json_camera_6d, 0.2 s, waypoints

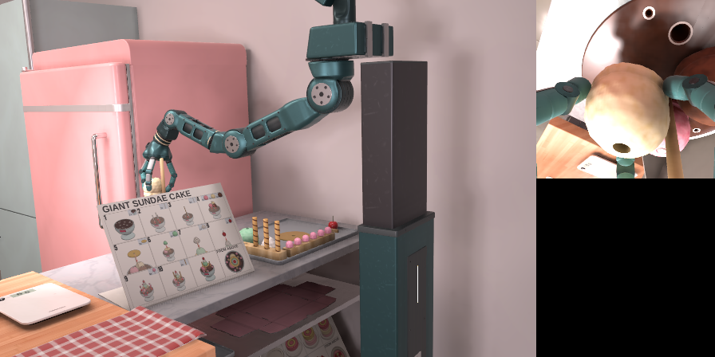R -387 29 1876, -11 99 -3, 80 7 -60, 72, tips 0 -42 152, 39 22 152, -39 23 152. Base. Camera 563, -4 -99 -16
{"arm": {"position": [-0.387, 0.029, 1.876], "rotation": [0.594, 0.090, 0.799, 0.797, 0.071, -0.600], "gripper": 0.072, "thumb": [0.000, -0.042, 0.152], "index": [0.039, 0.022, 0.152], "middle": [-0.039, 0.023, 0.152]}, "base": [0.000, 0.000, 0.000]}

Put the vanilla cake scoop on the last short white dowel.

{"arm": {"position": [-0.386, 0.038, 1.878], "rotation": [0.596, 0.091, 0.798, 0.795, 0.071, -0.602], "gripper": 0.057, "thumb": [0.000, -0.040, 0.152], "index": [0.036, 0.019, 0.152], "middle": [-0.036, 0.021, 0.152]}, "base": [0.000, 0.000, 0.000]}
